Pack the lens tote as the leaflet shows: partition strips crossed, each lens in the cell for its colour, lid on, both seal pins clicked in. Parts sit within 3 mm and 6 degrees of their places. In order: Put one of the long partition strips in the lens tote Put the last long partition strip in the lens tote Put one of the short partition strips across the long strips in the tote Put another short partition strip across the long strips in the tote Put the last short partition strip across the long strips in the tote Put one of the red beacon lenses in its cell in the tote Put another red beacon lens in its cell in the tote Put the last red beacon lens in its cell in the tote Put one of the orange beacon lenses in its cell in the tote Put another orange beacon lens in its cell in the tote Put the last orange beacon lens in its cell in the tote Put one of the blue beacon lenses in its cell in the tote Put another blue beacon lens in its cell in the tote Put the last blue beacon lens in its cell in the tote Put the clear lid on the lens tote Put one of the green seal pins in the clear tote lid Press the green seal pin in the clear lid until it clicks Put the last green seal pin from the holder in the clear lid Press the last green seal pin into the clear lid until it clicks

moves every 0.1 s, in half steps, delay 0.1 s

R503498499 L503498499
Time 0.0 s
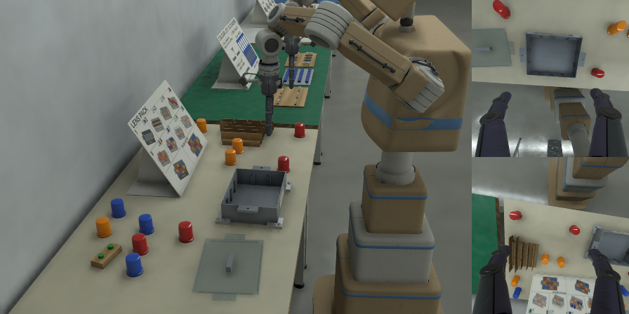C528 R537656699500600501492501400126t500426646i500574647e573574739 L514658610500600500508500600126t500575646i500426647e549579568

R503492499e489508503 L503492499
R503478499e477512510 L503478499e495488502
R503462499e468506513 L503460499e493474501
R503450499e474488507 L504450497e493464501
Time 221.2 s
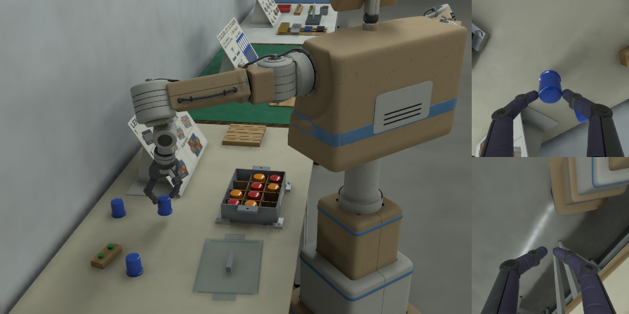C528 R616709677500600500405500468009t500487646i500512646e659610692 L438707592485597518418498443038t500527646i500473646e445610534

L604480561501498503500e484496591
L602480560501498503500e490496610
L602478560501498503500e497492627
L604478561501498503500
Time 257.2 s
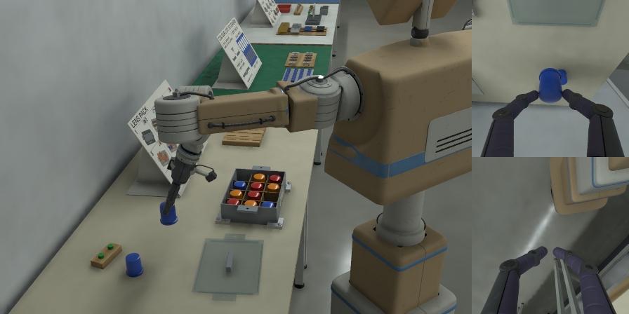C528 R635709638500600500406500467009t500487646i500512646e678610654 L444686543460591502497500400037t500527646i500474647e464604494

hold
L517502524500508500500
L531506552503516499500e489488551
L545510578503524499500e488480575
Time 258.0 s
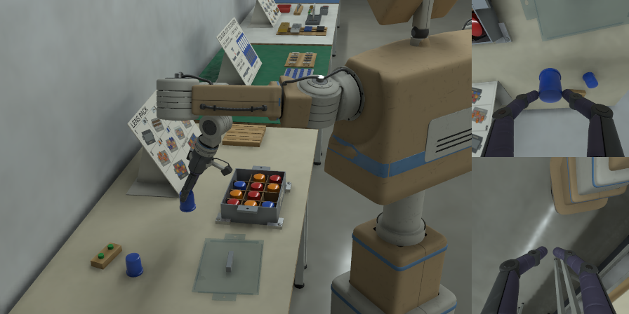C528 R635709639500600500405500467009t500487646i500512646e678610654 L458690569461591514470502405037t500527646i500474647e462601518

L558514600506534501500e510508589
L557514599505532503500
L557514602504532505500
L559514603506532505500
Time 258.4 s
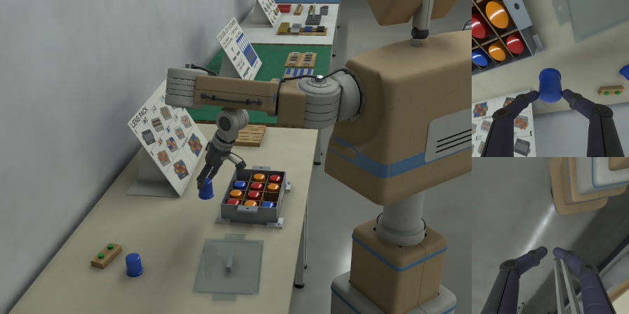C528 R635709639500600500405500467009t500487646i500512646e678610654 L469694590464590525448503414037t500527646i500474647e466603537

L557514599506532505500
L557514599505534507500
L557514599507532508500
L554514596507530508500
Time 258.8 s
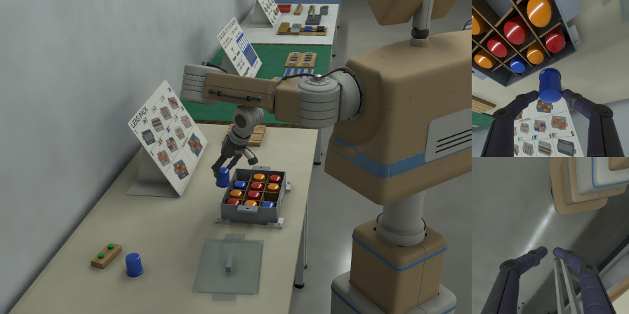C528 R635709639500600500405500467009t500487646i500512646e678610654 L481697611466587536430503428037t500527646i500474647e473608552

L552514595506530510500
L544512584506528510500
L538508569507522508500
L529506553505518507500
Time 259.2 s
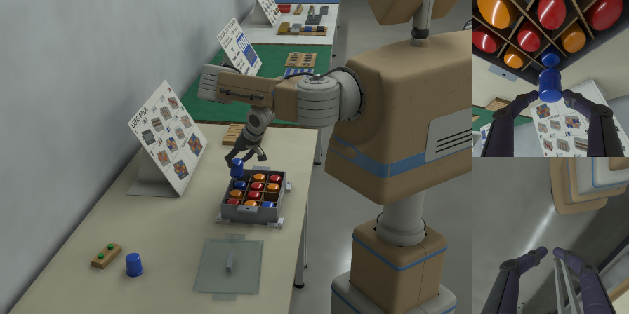C528 R635709639500600499405500467009t500487646i500512646e678610654 L491700630469584545418500443037t500527646i500474647e482612563

L521502538504514505500
L511502522503508504500
L505500507
hold
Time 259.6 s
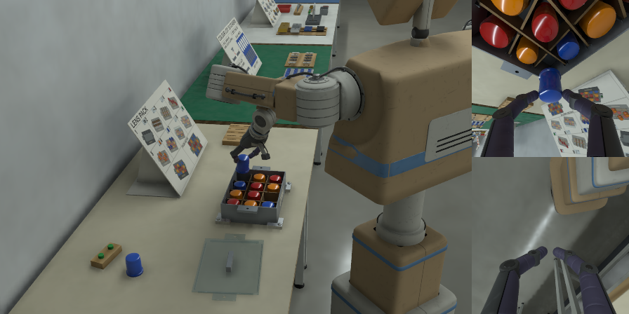C528 R635709639500600499405500467009t500487646i500512646e678610654 L494701636469582548415498448037t500527646i500474647e486613566

hold
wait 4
L497498494
hold
hold
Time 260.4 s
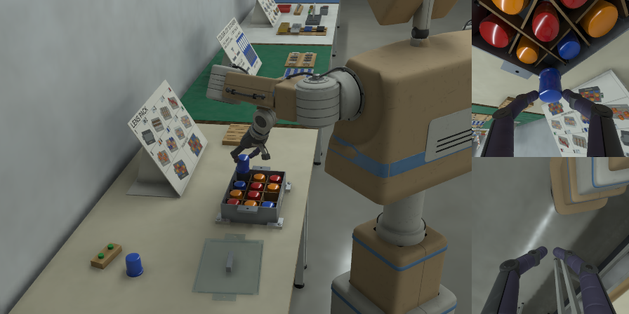C528 R635709639500600499405500467009t500487646i500512646e678610654 L494701635469582548415498448037t500527646i500474647e485613566

hold
L501524494502500501500e505514503
L500550491504500502500e510530503
L497564492504500502500e512542502
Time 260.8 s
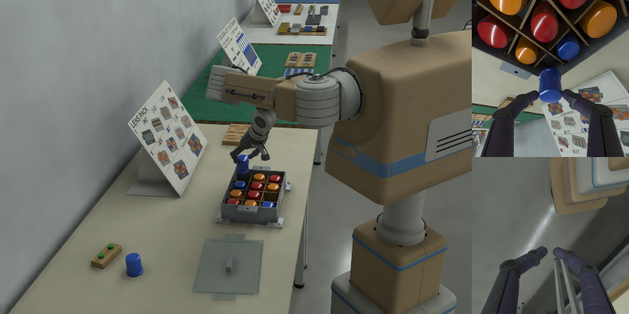C528 R635709639500600499405500467009t500487646i500512646e678610654 L494705635469582548415498448037t500527646i500474647e486616566

L497562496e514542503
L496548498
L496532498
hold
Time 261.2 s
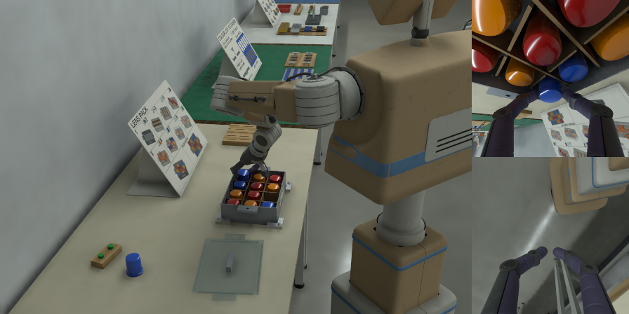C528 R635709639500600499405500467009t500487646i500512646e678610654 L493716635468581549415498448037t500527646i500474647e488623566

L499504497
L499500497
hold
hold
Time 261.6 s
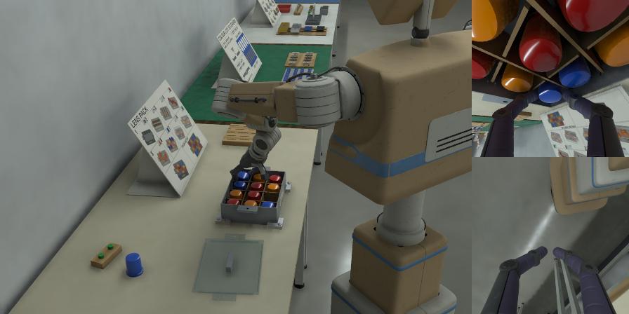C528 R635709639500600499405499467009t500487646i500512646e678610654 L493718635468581550415498448037t500527646i500473647e488623566

Li500501500
Lt500501500i500501500
Lt500502500i500498500
Lt500503500i500497500
hold
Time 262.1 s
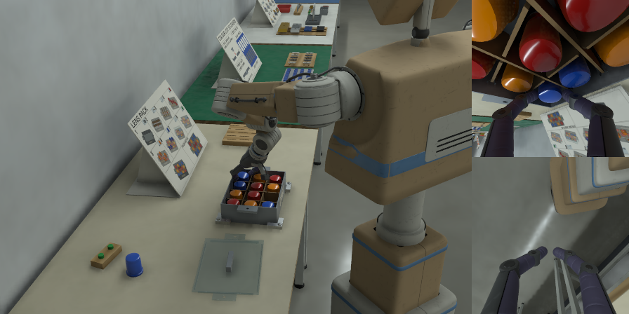C528 R635709639500600499405500467009t500487646i500512646e678610654 L493718635468581550415498448038t500527645i500473647e488623566

hold
hold
Lt500504501i500497500
hold
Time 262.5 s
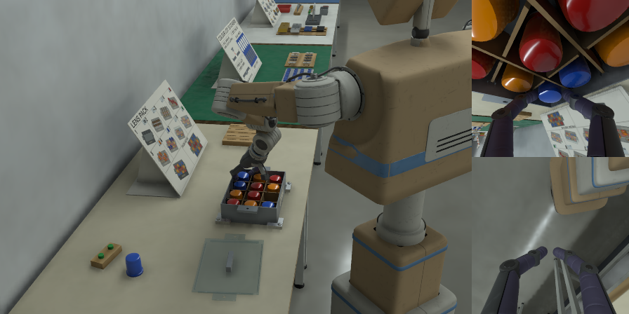C528 R635709639500600499405500467009t500487646i500512646e678610654 L493718635468581550415498448038t500527645i500472646e488623566

Lt500505501i500496500
L498484495i500496501
L494456490t500505501
L478438473498502499500t500505501i500498501
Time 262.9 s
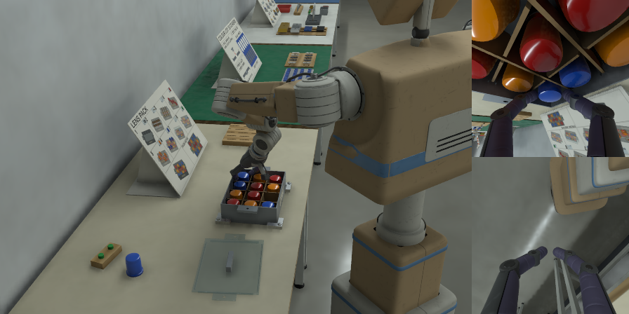C528 R635709639500600499405500467009t500487646i500512646e678610654 L493716635468581550415499448043t500529645i500470647e487621565

L459440445494506499500t500503501i500501500
L442458420490510497500t500499500e438452436
L433482407488510498500e437458427
L429498402486512497500e442474416
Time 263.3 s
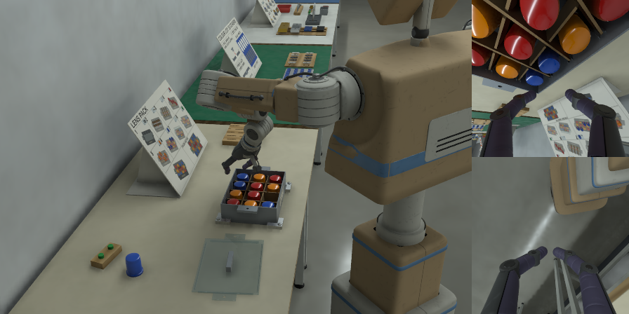C528 R635709639500600499405499467009t500487646i500512646e678610654 L484706623471583547412497452046t500532646i500469647e475612554

L430504401487512495500e445498397
L430506401487512495500
L430506401488512496500
L429506402488512496500e473502396
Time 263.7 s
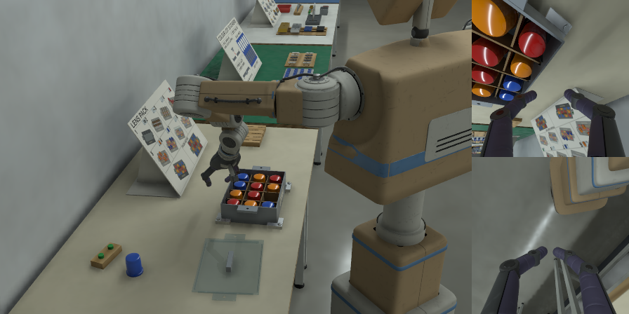C528 R635709639500600499405500467009t500487646i500512646e678610654 L470708603477588541408495460045t500531646i500470647e465610532

L429504402488512496500e481502398
L429506402488512496500
L431506403488512496500
L433506404488512496500
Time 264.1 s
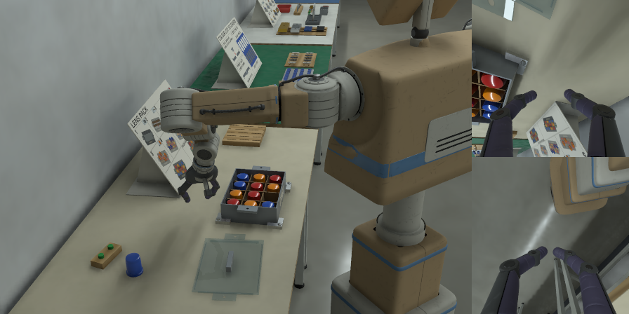C528 R635709639500600499405500467009t500487646i500512646e678610654 L455709583483592536405495469045t500531646i500470647e462610512

L431504403489512494500
L431504403489514494500
L433504404491514495500
L433506404490512497500
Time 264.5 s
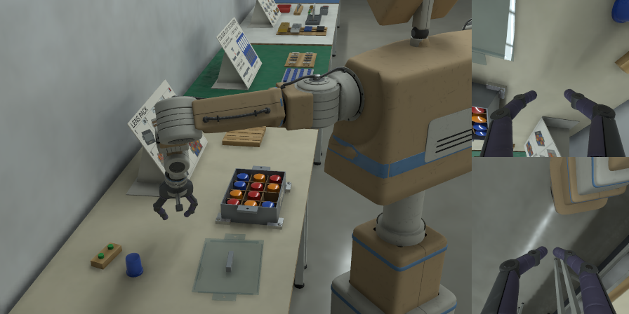C528 R635709639500600500405500467009t500487646i500512646e678610654 L441711564490595531402496478045t500531646i500470647e463610500

L432506401488512496500
L435504408489512494500
L438502416491512495500
L449502429492510498500
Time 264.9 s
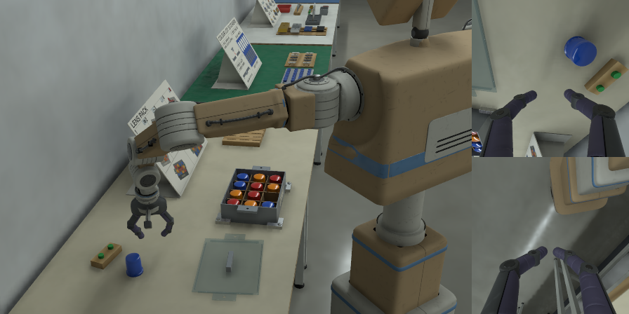C528 R635709639500600500405500467009t500487646i500512646e678610654 L427713544496597525401499487045t500531646i500470647e464610497

L460502443494508499500
L472500458496506498500
L483498473e498514512
L494496486497500501500e499510506
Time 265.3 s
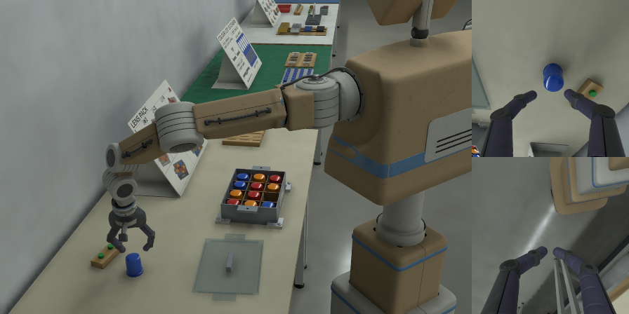C528 R635709639500600500405500467009t500487646i500512646e678610654 L419714533499598522400501493045t500531646i500470647e463612500

L499496493497500501500e499508506
hold
hold
hold
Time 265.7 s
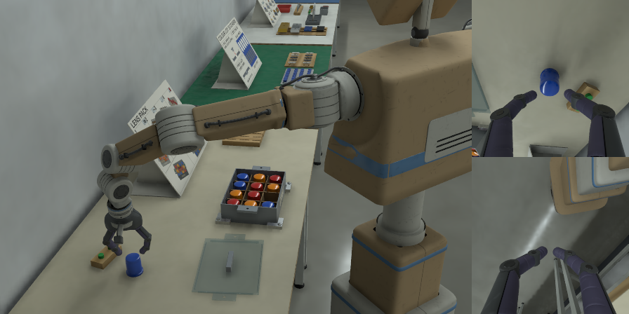C528 R635709639500600500405500467009t500487646i500512646e678610654 L418714532499598521400501493045t500531646i500470647e463613500

hold
L504496500
L506496501
L506496501
hold
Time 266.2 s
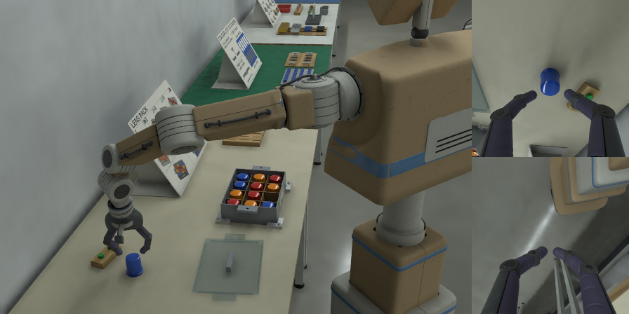C528 R635709639500600500405500467009t500487646i500512646e678610654 L418714532499598521400500493045t500531646i500470647e463613499

hold
L504514502t500502500i500498500
L504530505
L505530503
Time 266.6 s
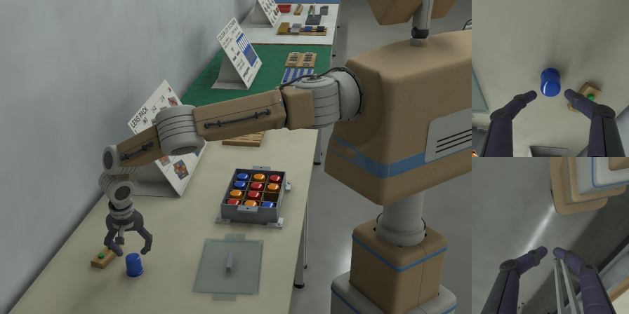C528 R635709639500600500405500467009t500487646i500512646e678610654 L419717533499598521400501493047t500532646i500469647e463615501

L504516502
L503504499
hold
hold
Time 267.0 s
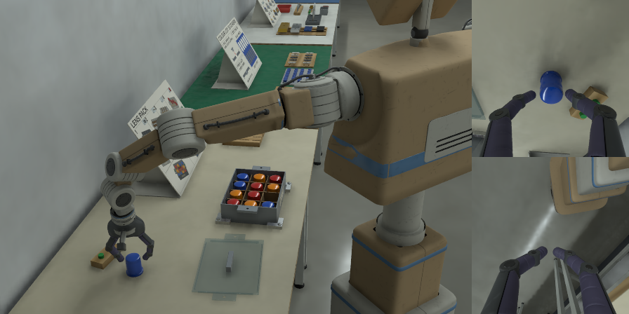C528 R635709639500600500405500467009t500487646i500512646e678610654 L419720533499598521400501493048t500533646i500468647e463617502

hold
Lt500495500i500505500
hold
Lt500495500i500506500
Lt500495500i500506500
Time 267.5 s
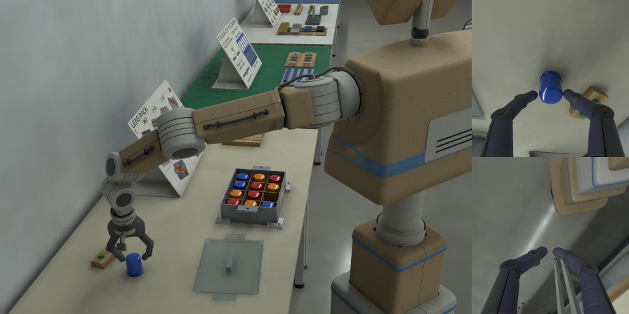C528 R635709639500600500405500467009t500487646i500512646e678610654 L419720533499598521400500493039t500528646i500472647e463617502

Lt500495500i500506500
Lt500498499i500503499
Lt500499499
hold
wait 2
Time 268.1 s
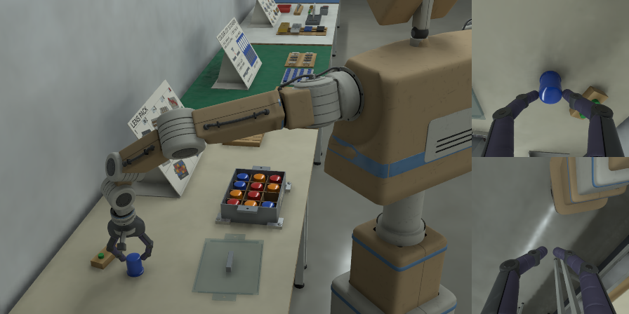C528 R635709639500600500405500467009t500487646i500512646e678610654 L419720533499598521400500493037t500528646i500474647e463617502

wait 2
L503490499
L503478499
L503466499
L504456497
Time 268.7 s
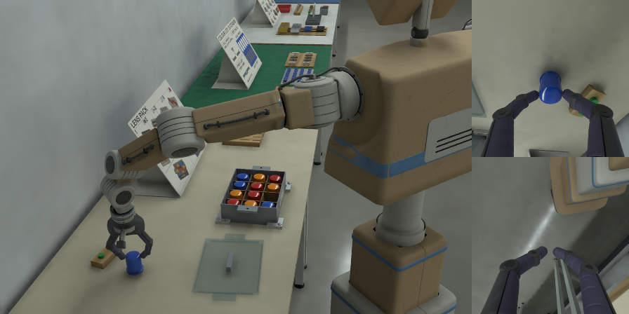C528 R635709639500600500405500467009t500487646i500512646e678610654 L419716533499598521400500493037t500528646i500474647e463615501

L504460497
L504474500
L504486502
hold
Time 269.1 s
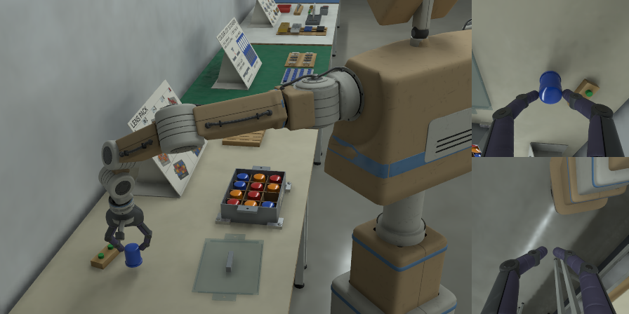C528 R635709639500600500405500467009t500487646i500512646e678610654 L419711533499598521400500493037t500528646i500474647e463612498

hold
hold
L521482511499506502500
L542470528497514501500
L568468551498524499500
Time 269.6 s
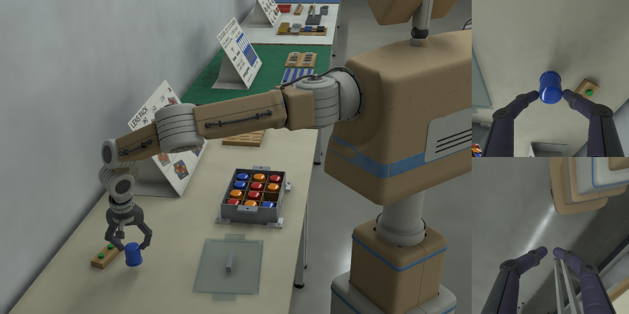C528 R635709639500600500405500467009t500487646i500512646e678610654 L421709535499598521400500496037t500528646i500474647e464610496

L585478562497530496500
L596484570497534496500
L596486570499534497500
L597486573499534497500e494488533
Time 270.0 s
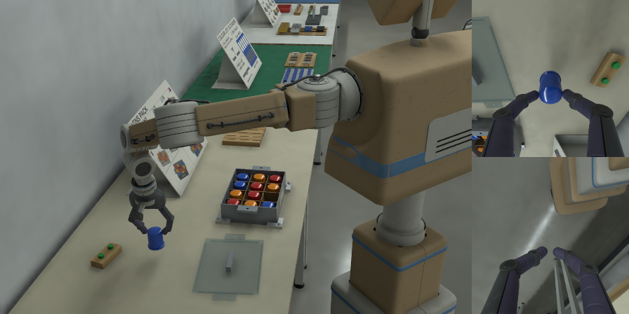C528 R635709639500600500405500467009t500487646i500512646e678610654 L438706548504598518401501517037t500528646i500474647e464609497

L596486570500534496500
L595486572500534496500
L596488570500534496500
L598488571502534496500
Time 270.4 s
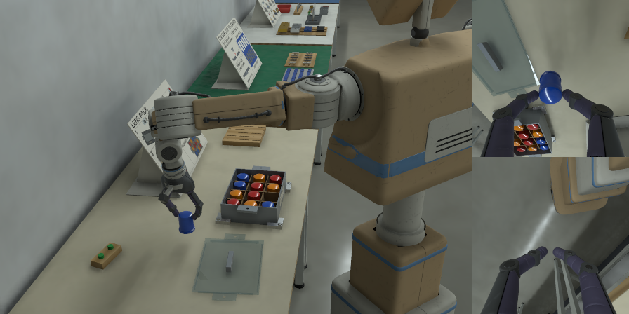C528 R635709639500600500405500467009t500487646i500512646e678610654 L457703562510598516408503540037t500528646i500474647e462607507

L596486570503534495500
L596486570503534495500
L596488570503534495500e506496584
L595488569503534495500e512494590
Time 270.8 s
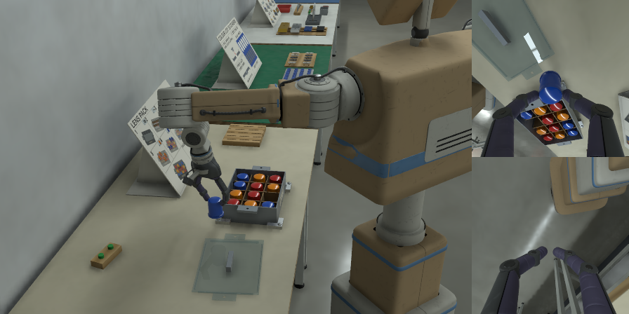C528 R635709639500600500405500467009t500487646i500512646e678610654 L477701577516598514420504560037t500528646i500474647e462607521

L596486570505534496500e517492592
L595486569505534496500e523500591
L593488569505534496500e530504590
L585490562505530496500e533506580
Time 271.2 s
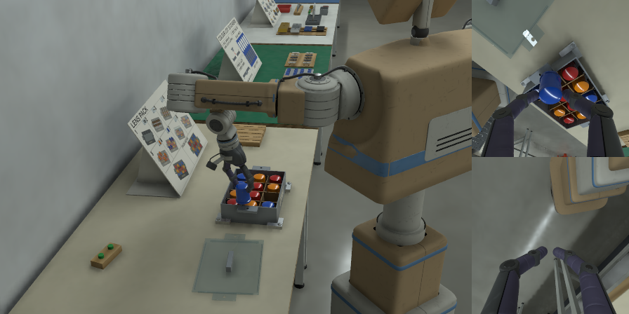C528 R635709639500600500405500467009t500487646i500512646e678610654 L497700592522597512438505578037t500528646i500474647e467606540

L577492556505526494500e534504569
L563500544505520496500e532506555
L544506532504516497500
L527510518503510499500
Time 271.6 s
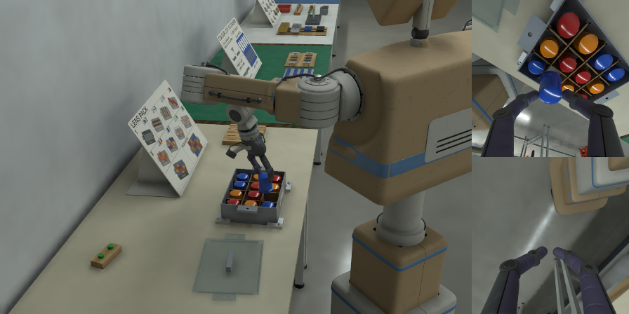C528 R635709639500600499405500467009t500487646i500512646e678610654 L512699603527596510452504588037t500528646i500474647e473607552

L512510506503504499500
hold
L499500497
hold
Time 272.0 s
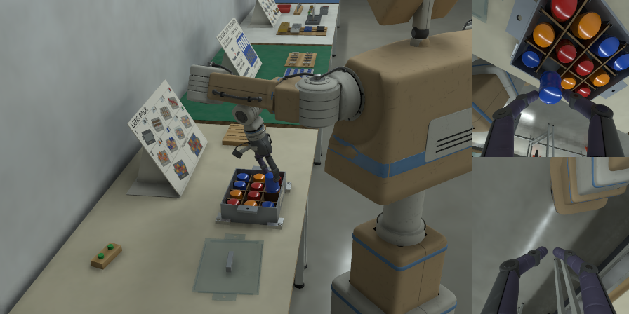C528 R635709639500600499405500467009t500487646i500512646e678610654 L514701605528596510455504589037t500528646i500474647e474608553

hold
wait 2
L498498495
hold
hold
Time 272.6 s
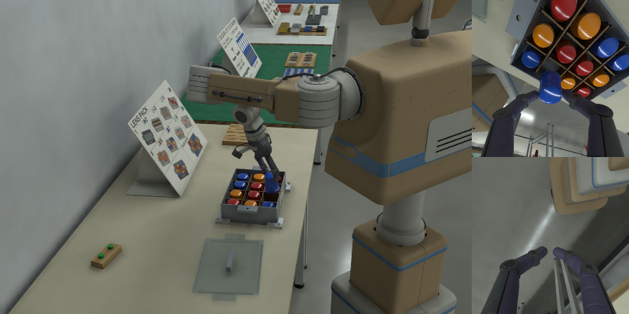C528 R635709639500600499405500467009t500487646i500512646e678610654 L514701605528596510455504589037t500528646i500474647e474609553

L499498497
hold
hold
L497524496
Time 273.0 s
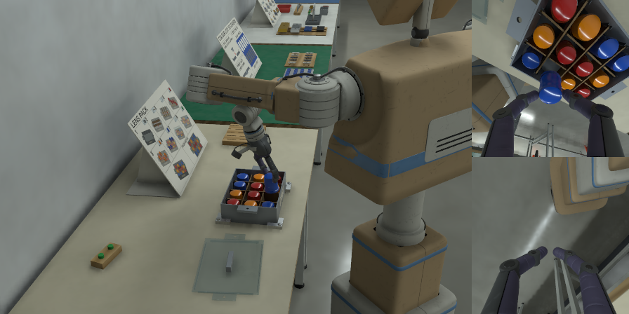C528 R635709639500600499405500467009t500487646i500512646e678610654 L513701605528596510455504589037t500528646i500474647e474609553

L496552495
L497566496
L501562498
L502550496
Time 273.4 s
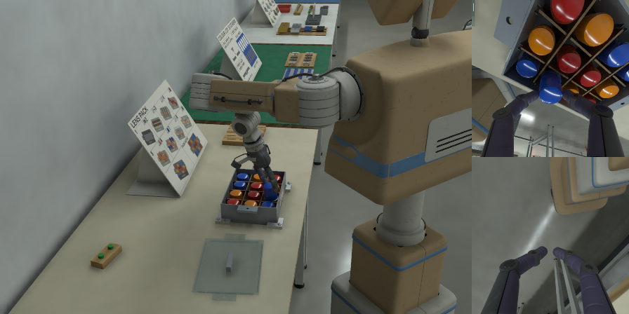C528 R635709639500600499405500467009t500487646i500512646e678610654 L513713604528595510455504589037t500528646i500474647e476616554

L504532497
L502514496
L501504498
hold
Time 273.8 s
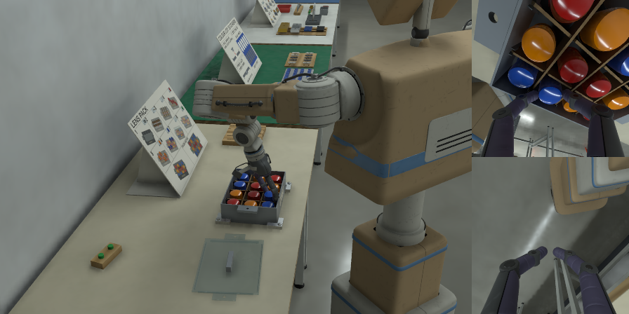C528 R635709639500600500405500467009t500487646i500512646e678610654 L513717604528595510455503589037t500527645i500473647e477619555

hold
hold
Li500502500
Li500501500
Lt500503500i500498500
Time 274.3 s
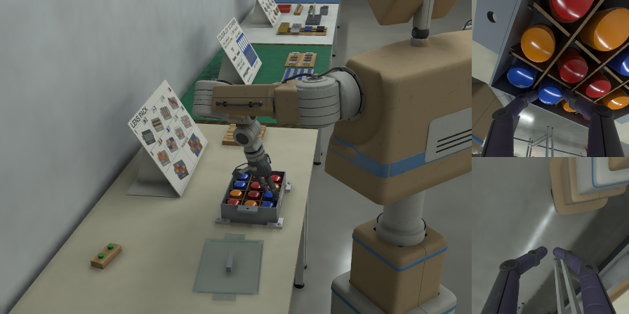C528 R635709639500600499405500467009t500487646i500512646e678610654 L513717605528595511455503589037t500526645i500473647e477619555

Li500498500
hold
hold
Lt500503501i500498500
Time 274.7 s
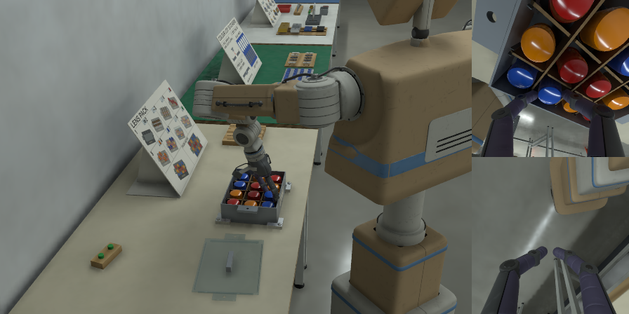C528 R635709639500600499405500467009t500487646i500512646e678610654 L513718605528595511455503589039t500527644i500472647e477619555

Lt500504501
L501484498498500504500i500497500
L502458501496498507500t500505502
L502442510493494514500t500502501
L502442517488490523500
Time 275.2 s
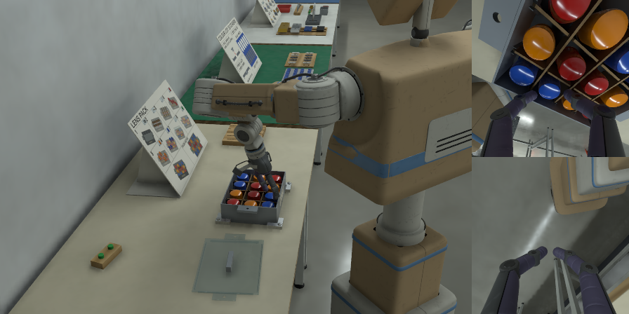C528 R635709639500600499405500467009t500487646i500512646e678610654 L513713605525596510454503589045t500531646i500470647e477615557

L505454521487488529500t500499500i500501500
L506466519488488528500
L504474513491490522500
L503482508493494517500
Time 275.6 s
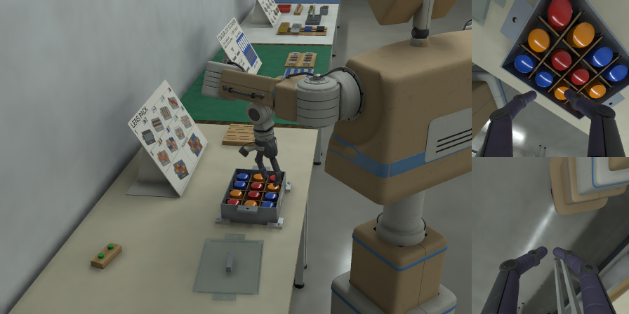C528 R635709639500600499405500467009t500487646i500512646e678610654 L514705609506600502447501585044t500531646i500470647e486609567

L500488504
L500494500498498504500
hold
L499498497499500502500
